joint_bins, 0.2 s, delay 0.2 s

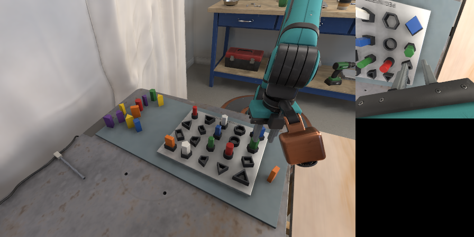R joints -10 -3 116 0 67 -21, 594 96 841, 0 -1 -100, -52 86 -1, 32. Camera 1021 135 1244, -58 -49 -65, -61 79 -6

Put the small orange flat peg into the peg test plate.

124 134 126 128 124 181 55
